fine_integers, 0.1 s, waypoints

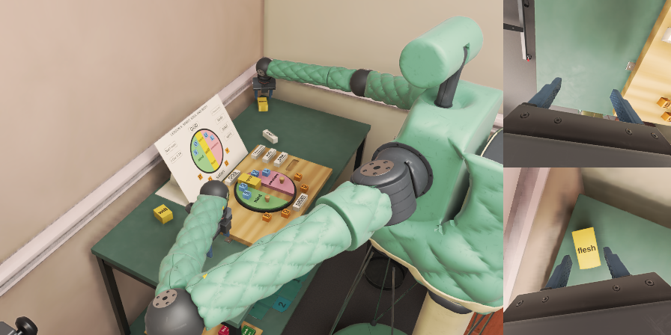R 1046 -578 71, 23 -25 -94, -73 -68 0, 59. L 535 340 126, 0 0 -100, 15 -99 0, 91. Base. Camera -178 1064 1236, 49 -61 -62, -79 -62 0
104636,-57770,7101,27148,-11815,4791,5946,53452,34000,12615,31308,2423,27,9146,0,0,0

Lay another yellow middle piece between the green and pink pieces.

104943,-57894,6325,27147,-11807,4798,5946,53432,34046,12632,31305,2344,20,9146,3,4,6
